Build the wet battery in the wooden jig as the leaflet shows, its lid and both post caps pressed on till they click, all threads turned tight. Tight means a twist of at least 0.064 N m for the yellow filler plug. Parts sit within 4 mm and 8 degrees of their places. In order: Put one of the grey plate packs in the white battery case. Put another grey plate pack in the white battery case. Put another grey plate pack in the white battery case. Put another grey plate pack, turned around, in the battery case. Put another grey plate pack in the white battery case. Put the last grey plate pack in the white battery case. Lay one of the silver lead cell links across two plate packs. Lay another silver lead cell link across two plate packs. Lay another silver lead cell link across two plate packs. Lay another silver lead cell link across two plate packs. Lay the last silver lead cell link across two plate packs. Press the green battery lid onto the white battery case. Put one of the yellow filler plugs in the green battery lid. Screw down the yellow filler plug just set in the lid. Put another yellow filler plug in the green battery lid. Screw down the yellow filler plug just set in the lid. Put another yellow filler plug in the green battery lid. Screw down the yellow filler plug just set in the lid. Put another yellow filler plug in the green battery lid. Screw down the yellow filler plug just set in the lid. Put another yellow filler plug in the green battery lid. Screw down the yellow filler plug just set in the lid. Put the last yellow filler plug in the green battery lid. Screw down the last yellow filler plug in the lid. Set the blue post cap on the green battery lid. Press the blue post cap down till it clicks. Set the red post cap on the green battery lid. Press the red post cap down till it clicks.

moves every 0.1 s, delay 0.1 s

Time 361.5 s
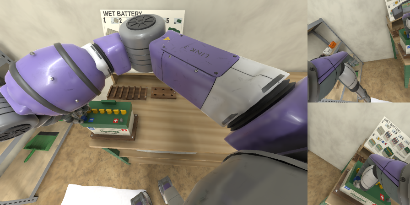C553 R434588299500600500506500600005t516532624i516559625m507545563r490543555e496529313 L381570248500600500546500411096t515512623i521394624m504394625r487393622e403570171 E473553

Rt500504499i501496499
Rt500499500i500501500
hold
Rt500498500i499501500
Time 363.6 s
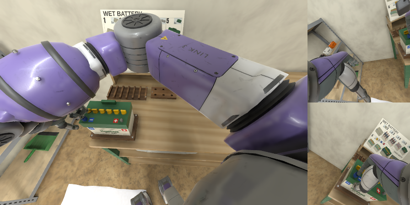C553 R435584293500600500506500600015t515526624i515568626m507543574r490540566e494528311 L381569248500600500546500411096t515512623i521394624m504394625r487393622e403570171 E473553

R500502500
R500505500
R500507500
R500510500
R500512499
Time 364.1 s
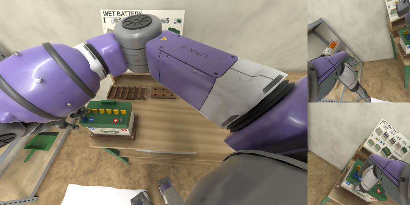C553 R435585294499600501506499600014t515526624i515567625m507543574r490540566e494528311 L381569248500600500546500411096t515512623i521394624m504394625r487393622e403570172 E473553

R500514498
hold
R500513498i500503501
hold
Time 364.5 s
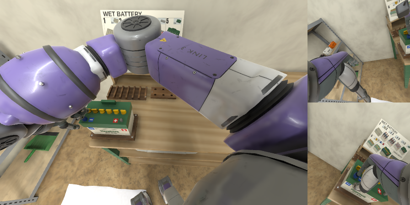C553 R434585294499600502506498600014t515526624i515566624m507543574r490540566e494529311 L380570248500600500546500411096t515512623i521394624m504394625r487393622e403570172 E473553

hold
R500502500499500499500i500504502
R502502499497499499500i499504502
R509496503i499504502
R519489508
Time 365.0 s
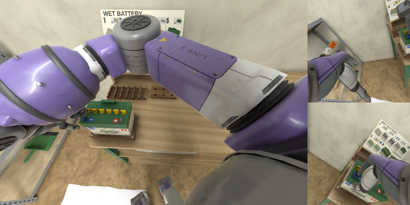C553 R435585294499600502506498600015t515526624i515567625m507543574r490540566e494528311 L381570248500600500546500411096t515512623i521394624m504394625r487393622e404570171 E473553

R531486515i500501500e527483519
R540488520i500498499e535469521
R546494523i500497499e542461520
R549500525e545466517
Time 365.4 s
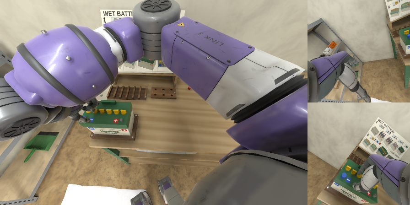C553 R447580299499600501505500600016t515526624i515570626m507543574r490540566e505521318 L381569248500600500546501411096t515512623i521394624m504394625r487393622e403570171 E473553

R550504527e548471514
R551506528e552482513
R548507528e554495512
R548511529e556503510
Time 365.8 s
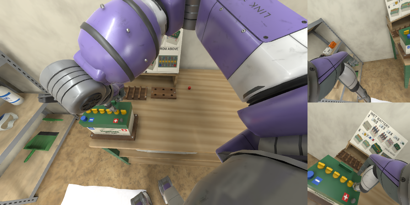C553 R468581310499600500505500600015t515526624i515568626m507543574r490540566e526509325 L381569248500600501546501411096t515512623i521394624m504394625r487393622e403570171 E473553

R548515529e557507506
R546516528e559514503
R546516529
R546519529
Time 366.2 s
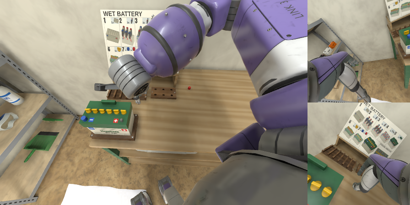C553 R488587323499600500505500600015t515526624i515568626m507543574r490540566e551512328 L381569248500600501546501411096t515512623i521394624m504394625r487393622e403570172 E473553

R545518530
R545519530
R544518530
R545519531e550522474
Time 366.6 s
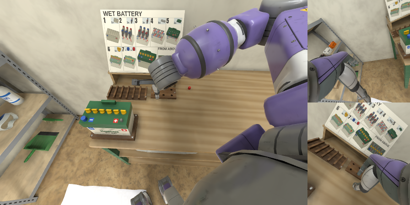C553 R508594335500600500505500600015t515526624i515568626m507543574r490540566e576519322 L381569248500600500546500411096t515512623i521394624m504394625r487393622e403570171 E473553

R543518531e543521473
R545518533
R544517533
R543517532
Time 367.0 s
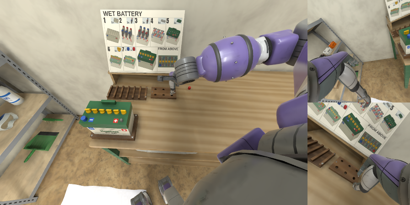C553 R527602349500600500505500600015t515526624i515568626m507543574r490540566e596527311 L381569248500600500546500411096t515512623i521394624m504394625r487393622e403570171 E473553

R542517533
R542517534
R541518534
R540519532
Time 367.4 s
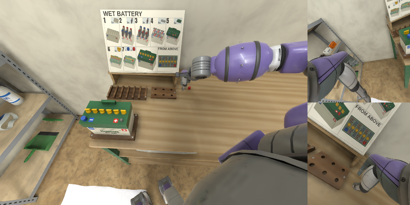C553 R545610363500600500505500600015t515526624i515568626m507543574r490540566e604530303 L381569248500600500546500411096t515512623i521394624m504394625r487393622e403570171 E473553

R532520526
R524519520
R513516511
R506511505
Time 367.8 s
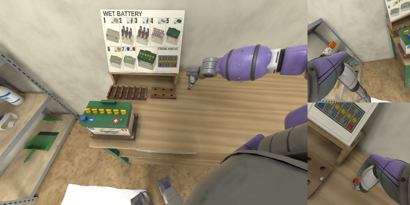C553 R559618374500600500505500600015t515526624i515568626m507543574r490540566e604532302 L381569248500600500546500411096t515512623i521394624m504394625r487393622e403570171 E473553

hold
R500502500
hold
R500500500
